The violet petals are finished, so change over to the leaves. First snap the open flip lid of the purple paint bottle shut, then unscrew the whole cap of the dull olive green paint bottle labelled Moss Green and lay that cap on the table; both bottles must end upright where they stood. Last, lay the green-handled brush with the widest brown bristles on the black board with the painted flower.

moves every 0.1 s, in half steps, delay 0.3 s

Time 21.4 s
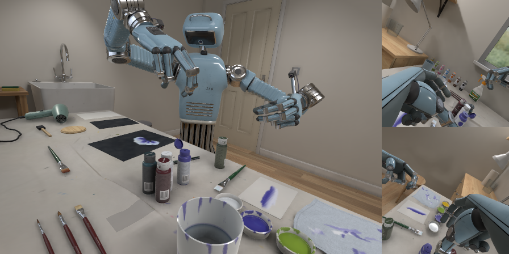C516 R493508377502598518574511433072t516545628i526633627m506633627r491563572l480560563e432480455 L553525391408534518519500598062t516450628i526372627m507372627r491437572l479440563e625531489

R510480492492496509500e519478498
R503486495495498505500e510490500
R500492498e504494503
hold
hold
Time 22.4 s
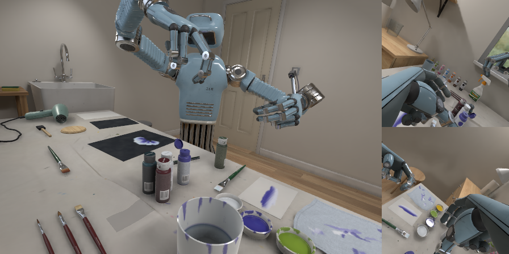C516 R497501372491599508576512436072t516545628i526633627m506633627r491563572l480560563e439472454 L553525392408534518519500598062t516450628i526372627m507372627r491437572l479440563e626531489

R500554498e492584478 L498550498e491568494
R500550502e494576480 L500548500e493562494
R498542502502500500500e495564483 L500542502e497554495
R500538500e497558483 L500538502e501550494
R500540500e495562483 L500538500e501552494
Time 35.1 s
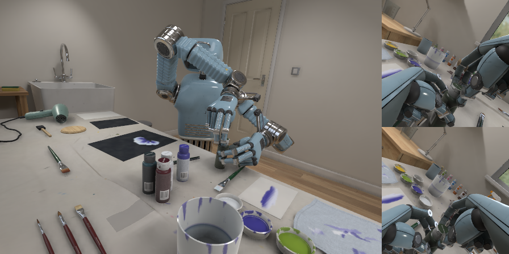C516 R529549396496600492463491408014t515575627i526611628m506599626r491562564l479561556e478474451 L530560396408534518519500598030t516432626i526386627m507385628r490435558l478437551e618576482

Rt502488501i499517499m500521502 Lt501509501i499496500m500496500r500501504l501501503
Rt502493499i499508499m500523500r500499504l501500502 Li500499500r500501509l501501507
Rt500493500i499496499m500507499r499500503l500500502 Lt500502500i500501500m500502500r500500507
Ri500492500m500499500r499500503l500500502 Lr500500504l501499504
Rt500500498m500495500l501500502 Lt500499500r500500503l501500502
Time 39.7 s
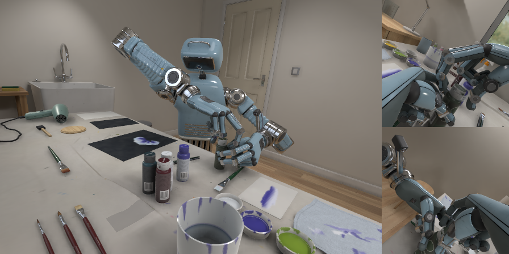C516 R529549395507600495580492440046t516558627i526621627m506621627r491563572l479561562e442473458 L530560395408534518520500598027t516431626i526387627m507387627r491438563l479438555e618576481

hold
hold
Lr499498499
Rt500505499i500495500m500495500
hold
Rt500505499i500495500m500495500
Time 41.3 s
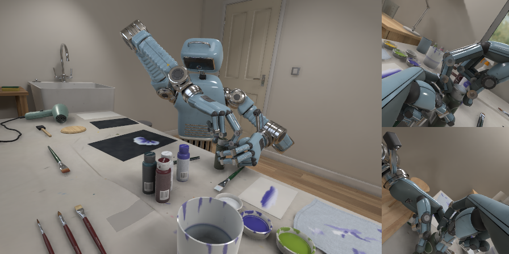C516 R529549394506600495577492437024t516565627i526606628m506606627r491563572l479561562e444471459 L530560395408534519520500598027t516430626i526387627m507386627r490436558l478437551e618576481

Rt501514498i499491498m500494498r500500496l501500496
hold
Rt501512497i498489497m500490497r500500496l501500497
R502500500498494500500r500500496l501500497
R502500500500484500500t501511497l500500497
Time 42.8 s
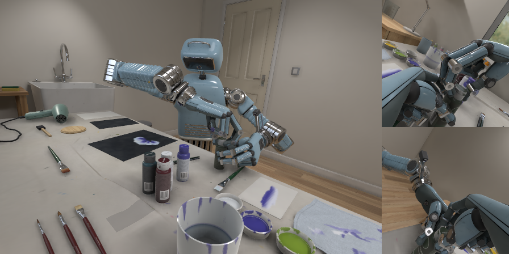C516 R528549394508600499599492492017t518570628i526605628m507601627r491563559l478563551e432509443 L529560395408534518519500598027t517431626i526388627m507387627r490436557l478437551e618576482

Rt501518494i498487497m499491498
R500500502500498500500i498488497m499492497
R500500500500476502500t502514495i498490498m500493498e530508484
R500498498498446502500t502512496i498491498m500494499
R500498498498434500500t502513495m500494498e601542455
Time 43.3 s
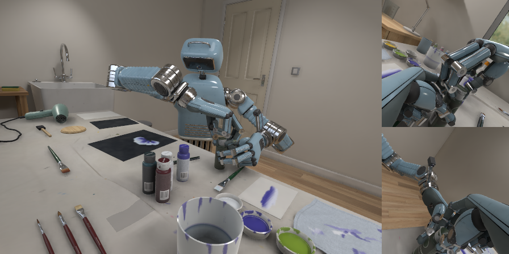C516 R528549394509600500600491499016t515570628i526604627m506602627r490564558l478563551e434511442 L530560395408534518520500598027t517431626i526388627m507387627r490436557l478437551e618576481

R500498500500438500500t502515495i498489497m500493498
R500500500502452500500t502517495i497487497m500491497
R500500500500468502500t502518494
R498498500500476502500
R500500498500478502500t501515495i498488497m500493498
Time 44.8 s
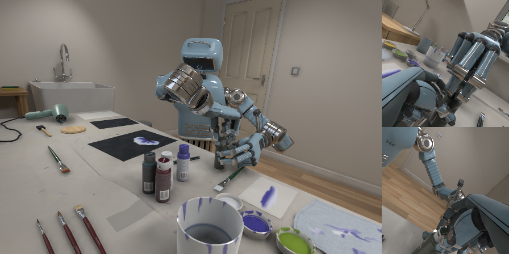C516 R529549394507600505578491562018t516568628i527605628m507602627r490565558l478563551e482516434 L529560395408534518520500598027t517431626i526387627m507387627r490436557l478437551e618576481

Rt501487499i500516500m500517500r500499506l502498504
Rt501492499i499512500m500516500r501496507l502498508
Rt500494499i499505499m500508500r500499508l501499505
Rt500501498m500501500r500501505l501501504
Rt500503498m500498500r500502504l501500502
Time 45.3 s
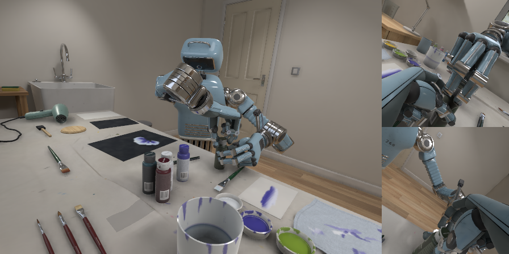C516 R528549394507600505578492562046t516557629i527620628m507619627r490563563l478561556e482516434 L530560395408534518520500598027t517431626i526387627m507387627r490436557l478437551e618576481

Rr500500503l501500502
Rt500501500r500500503l501500502
R500500498500504500500e472504496
R500500498500512500500r500500502l501500501
R498500500500520500500l501499501
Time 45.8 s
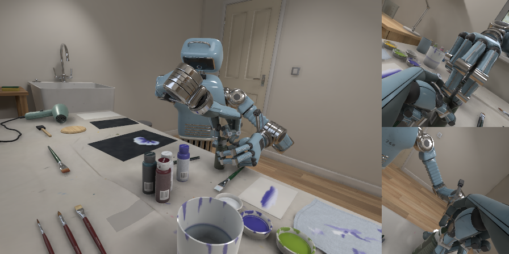C516 R528549394507600505578492562044t516559627i526620627m507620627r491563570l479561561e482516434 L530560395408534518520500598027t517431626i526387627m507387627r490436557l478437551e618576481

R497498504500524498500 Lt500482496
R499498504500524498500
R500500502500524498500l501500500
R500500500500524498500
R498498500500524498500
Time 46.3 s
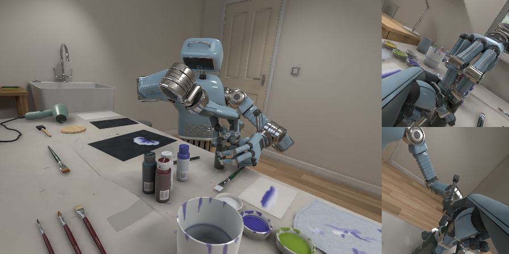C516 R528549394507600504587492548044t516559627i526620627m507620627r491563572l479560563e460518433 L530560395408534519520500598027t517431626i526387627m507387627r490436557l478437551e618576481

R500498502500522500500e453494513
R500500502500532500500
R500500500500558500500
R498500502498578500500e396464552
R497498505498574498500
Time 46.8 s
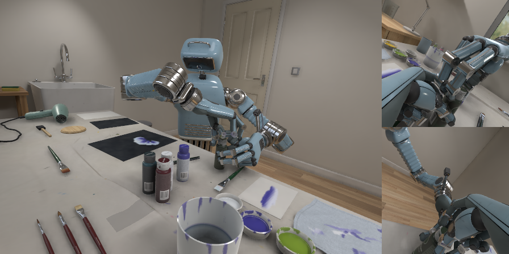C516 R529549394507600502597492525044t516559627i526620627m507620627r491563572l479560563e445518436 L530560395408534519520500598027t516431626i526388627m507387627r490436557l478437551e618576481

R499498506498562498500
R502500502500558498500e478420538
R502498502500554498500
R500496502498550500500
R500500502500546502500
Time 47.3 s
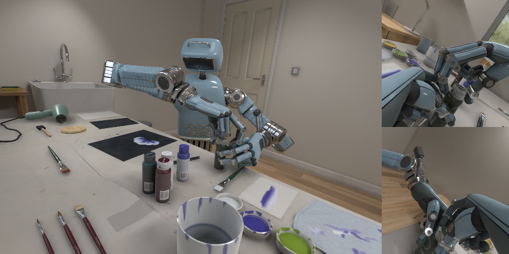C516 R528549394507600497592492461044t516559627i526620627m507620627r491563572l479560563e427503448 L530560395408534519520500598027t516431626i526388627m507387627r490436557l478437551e618576481

R502498502500544500500
R500498500500544500500
R500500500500556502500
R504500501500582502500
R506496499498600500500e620470463
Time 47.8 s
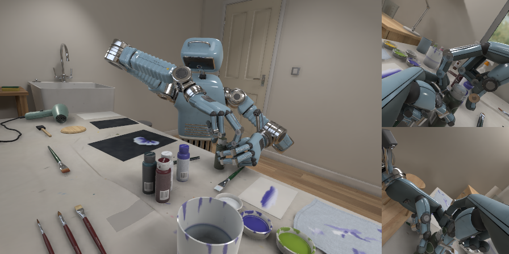C516 R528549395505600494566492426044t516559627i526620627m507620627r491563572l479560563e432489452 L530560395408534519520500598027t516431626i526388627m507387627r490436557l478437551e618576482

R504496499498604500500
R502498498500606502500e664478478
R502498498500606502500 Lt503482496
R504500501501604504500e662514498
R502504502501602504500e657512519
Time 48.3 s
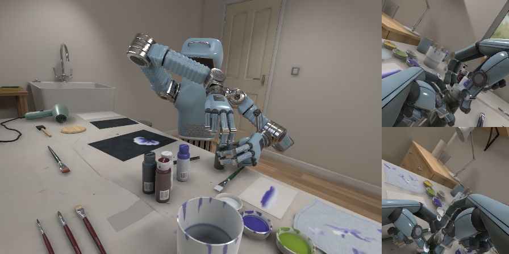C516 R529549394500600492484492402044t516559627i526620627m507620627r491563572l479560563e463484444 L530560395408534518520500598027t516431626i526387627m507387627r490436557l478437551e618576481

R503500505500586502500e634518525
R505496505500548500500
hold
hold
hold
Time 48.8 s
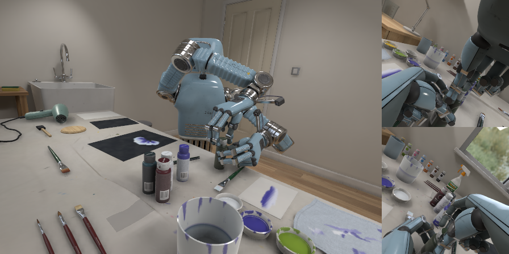C516 R529549394493600495418492443044t516559627i526620627m507620627r491563572l479560563e497488447 L530560395408534518520500598027t517431627i526387627m507387627r490436557l478437551e618576481

Rt500505499i500495500m500495500
hold
Rt500505499i500495500m500495500
Rt500505499i500495500m500495500
Rt500505501i500495500m500495500
Rt500505500i500495500m500495500
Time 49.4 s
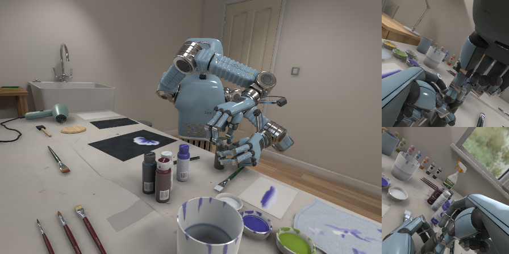C516 R529549394493600495418492443035t516564627i526615627m507615627r491563572l479560563e497488447 L530560395408534518520500598027t517431627i526387627m507387627r490436557l478437551e618576481

Rt500505500i500495500m500495500
Rt500504500i500495501m500495500
Rt500500501i500495500m500501500
Rt500503499i499498499m500497499r500500499l501500499
Rt501511497i499495498m499493497r500500496l501500497
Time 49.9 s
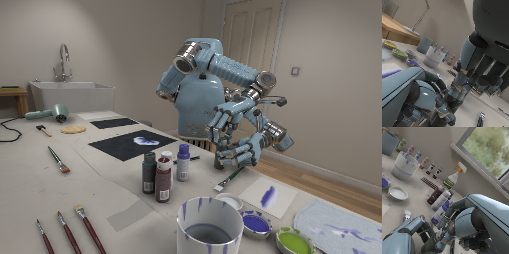C516 R529549394493600496418492443022t516570627i526608627m507609627r491563572l479560563e497488447 L530560395408534518520500598027t517431627i526387627m507387627r490436557l478437551e618576481

Rt501516496i498492498m499490497l501500496
R500498500500488500500t501512497i499494499m499492498r500500496
R498498500500452500500t500511498i499493499m500491498r499500496l501500496e444458505
R494498501500418500500r499500496
R493498503500404500500t500512497r499500496l501500497
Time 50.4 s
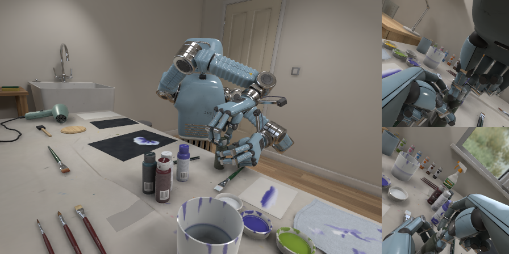C516 R529549394493600495419492442018t517573627i525606627m506608627r491562568l480561559e496487447 L530560395408534519520500598027t517431627i526387627m507387627r490436557l478437551e618576481

R496498501500400500500t501516495i499493498m500491497r500500496l500500497
R496498501500400498500t501518494i499492498m500490497r500500496l500500497e347490512
R494500501500400498500t501519494m500489497r500500496l500500497
R494500501500398500500r499501497l500501497e348526524
R494500499500404500500
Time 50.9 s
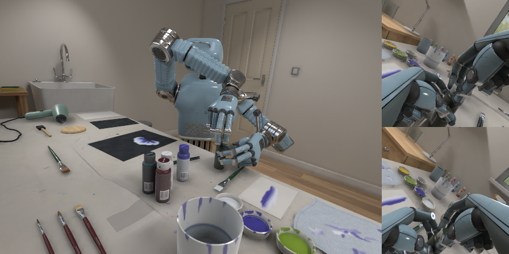C516 R529549394498600492485492401018t516572628i526605627m507608627r491562563l479561554e462477448 L530560395408534518520500598027t517431627i526387627m507387627r490436557l478437551e618576481

R496498499498430498500
R496500497499454496500r500502499e462510515
R498500498498466498500 L500500502
R496500497500468500500e498486512
R497500495500468500500
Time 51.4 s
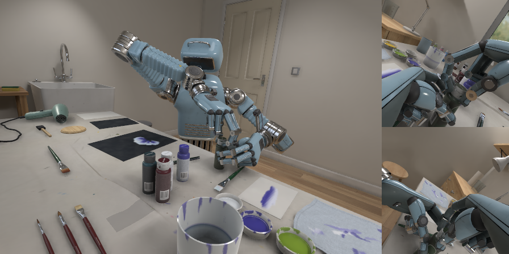C516 R529549395504600494561493421017t516573628i526605627m507608627r490562559l478562551e435483454 L529560395408534518520500598027t517431627i526387627m507387627r490436557l478437551e618576481

R499498494498468498500
R499498494498464498500
R497498493498460498500
R497500495500456498500
R499500496500456498500
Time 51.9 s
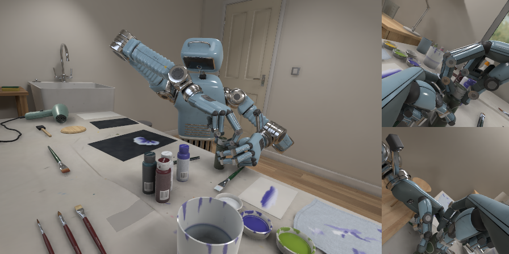C516 R529549395506600496582493444017t516573628i526605627m507608627r491564558l478562551e432487453 L530560395408534518519500598027t517431627i526387627m507387627r490436557l478437551e618576482

R501500496500448500500 Lt500483496i497515497
R501500494500428500500
R501500494500416498500 L500502502
R501498496501424496500
R502498498501436496500
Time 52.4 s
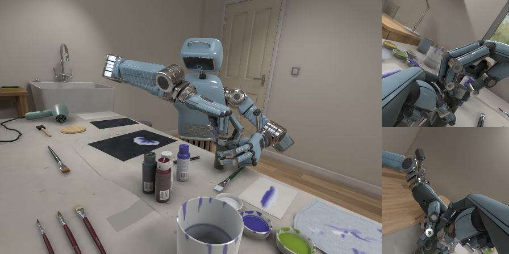C516 R528549394506600499599494486017t516573628i526605627m507608627r491564558l478562551e433509443 L530560395408534518519500598027t517430627i526387627m507387627r490436557l478437551e618576481

R502500498500442498500
R502500500500460500500
R502498502500482502500
hold
R502500500500500500500
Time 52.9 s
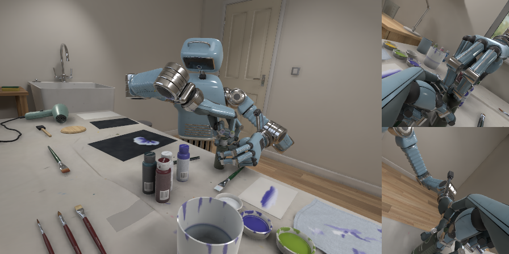C516 R528549394508600504587491548017t516573628i526605627m507608628r491564558l478562551e461517433 L530560395408534518519500598027t517431626i525387627m507387627r490436557l478437551e618576482

hold
Rt501515496i498493499m499489497r499501499
Rt501507498i499497500m500495499
Rt500499500i500501500m500501500r500499500
R500500500t500498500i500502500m500503500r501499501
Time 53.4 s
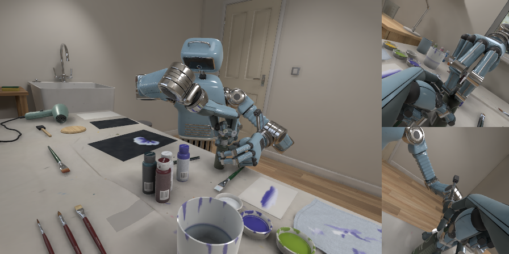C516 R528549394507600504585492551017t516573628i526605627m507608628r491564558l478562551e462517433 L530560395408534518519500598027t517431626i525387627m507387627r490436557l478437551e618576482

R500500500t500496500i500504500m500505500
Rt500491501i500513500m500513500r500501504l500500502
Rt500484498i500518500m500513500r499499505l501499507 L498502502
Rt501492498i500511500m500506499r499500510l501500505
Rt500495499i500501500m500499499l501500503
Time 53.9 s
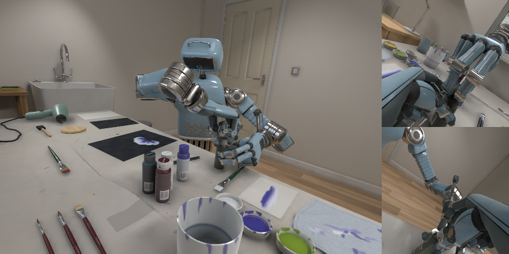C516 R528549394507600504585492551025t516569628i526609627m507612628r491563559l478562551e463517433 L530560395408534518520500598027t517431626i525387627m507387627r490436557l478437551e618576482

Rt500500501r500500506l502499504
Rr500500503l501499504
Rt500503498r500500502l501499504
hold
Rr500500501l501500502
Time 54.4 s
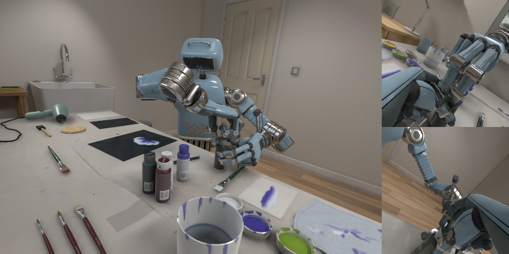C516 R528549394507600504585492551047t516556629i526620627m507620627r490563570l479561559e463517433 L530560395408534518520500598027t517431626i525387627m507387627r490436557l478437551e618576482

hold
R500500500500518500500e457510502
R500500500500542500500
R496498501500554500500
R497498504500562500500
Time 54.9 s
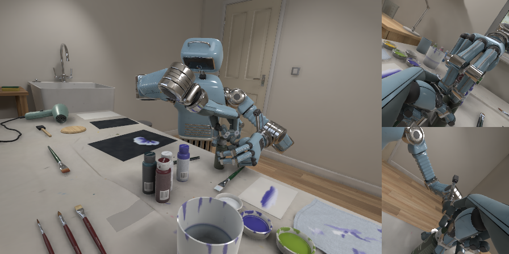C516 R529549394507600504586492550044t516559627i526619627m507620627r491563572l480560562e459518433 L530560395408534518520500598027t517431626i525387627m507387627r490436557l478437551e618576482

R500500502500578500500
R499498504498588498500
R499496506499574496500
R501496506499558496500e468434538
R501498504498552498500
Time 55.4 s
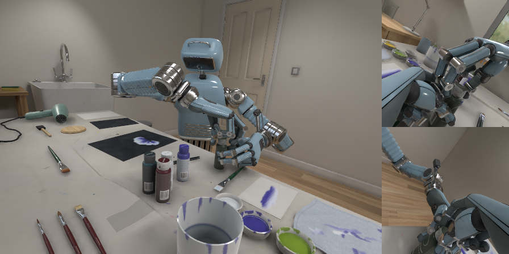C516 R528549393506600499599494491044t516559627i526619627m507620627r491563572l480560562e430513444 L529560395408534519520500598027t517431626i525387627m507387627r490436557l478437551e618576481

R501498504500552500500
R501500504500552500500e509466508
R502500502500552500500e512498492
R500500500500554500500
R502498500500566500500
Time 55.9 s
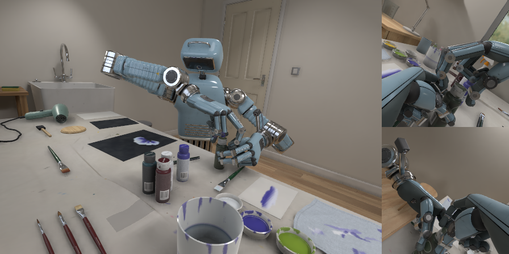C516 R528549394506600495579493440044t516559627i526619627m507620627r491563572l480560562e428497450 L530560395408534518520500598027t517431626i525387627m507387627r490436557l478437551e618576481

R504498501500584500500
R504498499500598502500e627472456
R504498499500602502500e652472463
R504498501499602504500
R502502502501602504500e666480497
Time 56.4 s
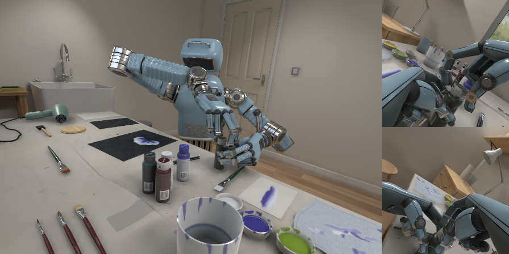C516 R529549394503600493526492404044t516559627i526619627m507620627r491563572l480560563e446494442 L529560395408534518520500598027t517431626i525387627m507387627r490436557l478437551e618576481

R502502502501600504500e662464525
R502498502499598504500e661470543 Lt500483496i499514497m499514496
R502496500500578502500e629492538
R504496503500540500500
hold
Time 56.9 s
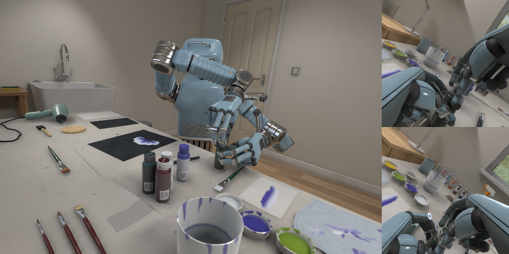C516 R529549394495600494437492423044t516559627i526619627m507620627r491563572l480560563e489487444 L530560395408534518520500598027t517431626i525387627m507387627r490436557l478437551e618576481

hold
hold
Rt500505499i500495500m500495500
hold
Rt500505499i500495500m500495500
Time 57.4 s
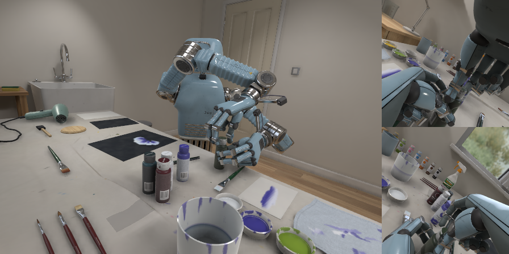C516 R529548394493600495418492443044t516559627i526619627m507620627r491563572l480560563e497488447 L530560395408534519520500598027t516431626i526387627m506387627r490436557l478437551e618576481

Rt500505499i500495500m500495500
R498500500t500505501i500495500m500495500
Rt500505500i500495500m500495500
Rt500504500i500495500m500495500
Rt500500501i500495500m500495500
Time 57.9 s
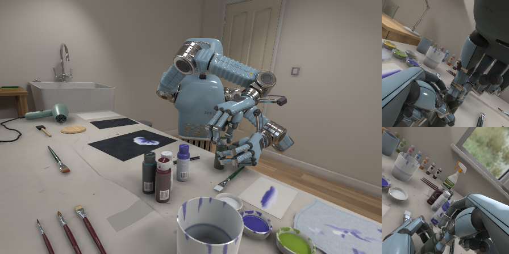C516 R529548394493600496418492443029t516567626i526612627m507613627r491563572l480560563e497488447 L529560395408534519520500598027t516431626i526387627m506387627r490436557l478437551e618576481

Rt500499501i500495500m500501500
Rt500505499i499497499m499497499r500500498l500500499
Rt501514496i499494498m499493498r500500496l501500497
Rt501516496i498493498m499491498l501500496
R500498500500482500500t501512497i499494499m500493498r500500496l501500496e488476508
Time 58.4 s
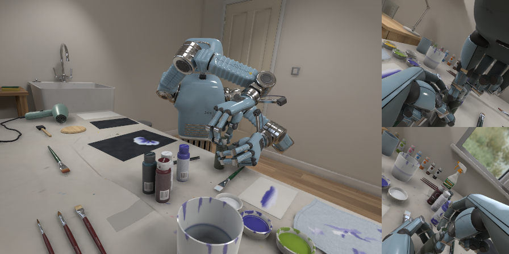C516 R529548394493600495418492443022t516569628i526606628m507609627r491563572l480560562e497488447 L530560395408534519520500598027t516431626i526388627m506387627r490436557l478437551e618576481

R498498500500444500500t500512498i499493499m500492498r500500496l501500496
R494498501500414500500t500512497m500491498r500500496
R494498501500404500500t501515495i499492498m500490497r499500496l500500497e368454506
R496498501500400500500t501518494i499492498m500490497r499500496l500500497
R496498501500398500500t501519494i498491498m500489497r499500496l500500497e345496512
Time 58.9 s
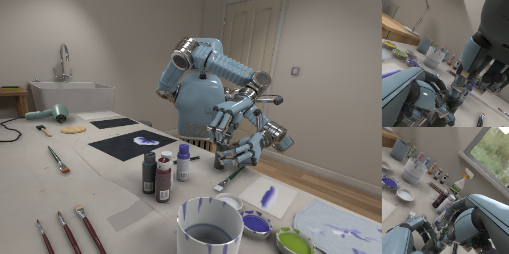C516 R529548394495600494438492422018t516572628i526605627m506608627r491562566l480561557e484480448 L530560395408534518520500598027t516431626i526387627m506387627r490436557l478437551e618576481

R494498501500400498500r500500496l500501497
R494500499500400498500r500501497e351532523
R495500497500408498500
R495500497498434498500
R497500495498456498500r499502499l500501499e466504516
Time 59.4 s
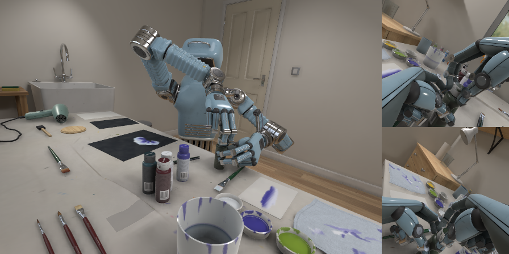C516 R529548395501600493527493404017t516572628i525604627m507608627r491562560l479561552e445480451 L529560395408534518520500598027t516431626i526387627m506387627r490436557l478437551e618576481

R498500498498464498500
R496500497500466500500
R495498495500466500500
R500498492498464498500e471556480
R500498492498460498500e457592469
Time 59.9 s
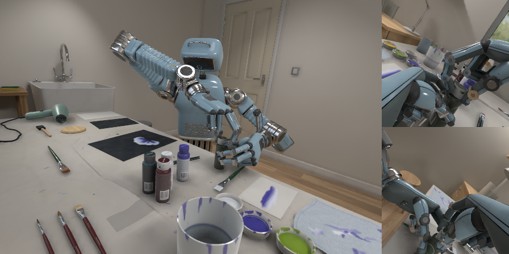C516 R529548395505600495572493431017t516572628i525605627m507608627r490564558l478563551e435481455 L529560395408534518520500598027t516431626i526387627m506387627r490436557l478437551e618576481

R495500493498456498500
R499500496498456498500
R499500496500452500500
R499500494500434500500
R499500494500416498500e575570442
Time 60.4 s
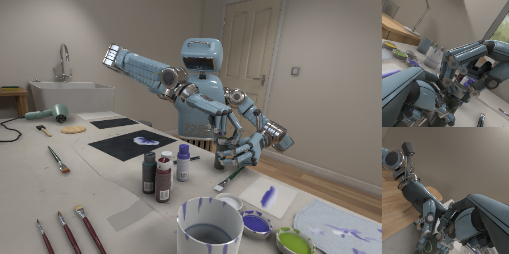C516 R528548394507600497592492463017t516572628i525605627m507608627r490564558l478563551e428500449 L530560395408534518519500598027t516431626i526387627m506387627r490436557l478437551e618576481

R501500494501420496500
R503498496500432498500
R501498496500440500500
R502500498500454500500
R502500500500476500500
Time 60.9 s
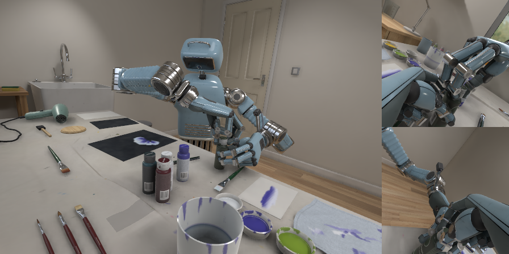C516 R528548394508600502596492526017t516573628i525605627m507608627r490564558l478563551e448515436 L530560394408534518519500598027t516431626i526387627m506387627r490436557l478437551e618576481

hold
R500498500
hold
Rt501510497i499495499m500493498
Rt500501500i500499500m500499500
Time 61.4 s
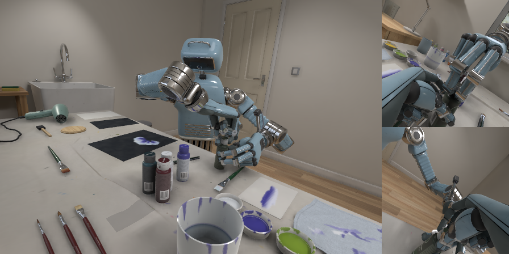C516 R528548394507600504585492552017t516573628i525605627m507608627r490564558l478563551e463516433 L530560395408534518519500598027t516431626i526387627m506387627r490436557l478437551e618576481

Rt500499500i500502500m500502500
Rt500496500i500504500m500504500
Rt500492501i500509500m500509500r500500502l500500502
Rt501487498i500518500m500516500r500500505l501498504
Rt501491498i500514500m500509500r500499504l502498508
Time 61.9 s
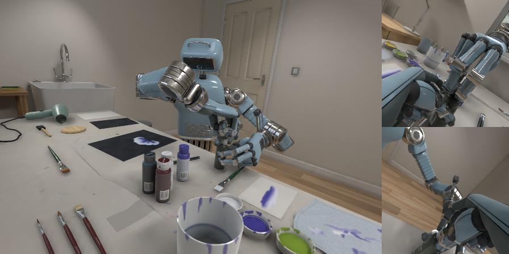C516 R528548394507600504585492551022t516570628i525607627m507610627r490564558l478563551e463516433 L530560395408534518520500598027t516431626i526387627m506387627r490436557l478437551e618576481

Rt500495499i500504500m500501500r500499508l501499504
Rt499497500r500500506l501500502
Rt500500499r500500506l501500502
Rt500502498l501500502
Ri500499500r500500503l501500502
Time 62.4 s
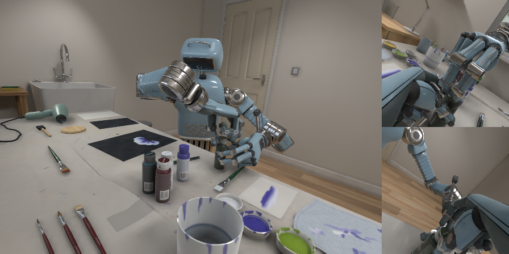C516 R528548394507600504585492551047t516556629i526621627m507620628r491562567l478561558e463516433 L529560395408534518520500598027t516431626i526387627m506387627r490436557l478437551e618576481

Rl501500502
R500500500r500501501l501500502
R500502500500512500500l501500502e469512502
R500502500500534500500
R496498501500552500500l501500501
R497496504500560498500
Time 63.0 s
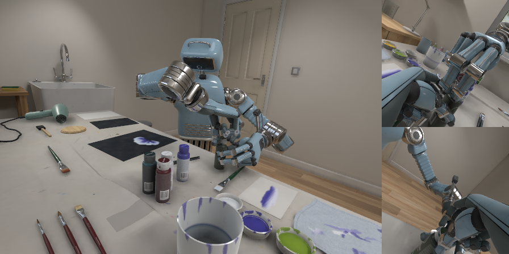C516 R529548394507600504586492550044t516559627i526619627m507619628r491563571l479561561e460517433 L530560395408534518520500598027t516431626i526387627m506387627r490436557l478437551e618576481

R498498502500572498500
R498502502500586500500
R499498506498580498500
R501496506499564496500
R501498504498556498500
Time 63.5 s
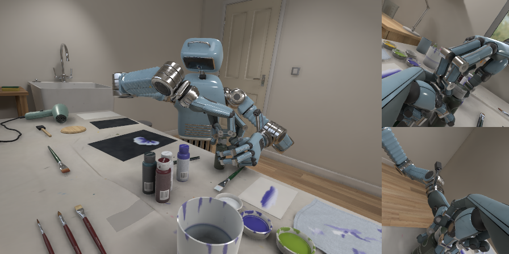C516 R528549393506600500600494496044t516559627i526619627m507619628r491563572l479561562e432513443 L530560395408534519520500598027t516431626i526387627m506387627r490436557l478437551e618576481

R501498504500552500500
R501498504500552500500
R500500502500554500500
R502498502498554500500
R502500500500562500500
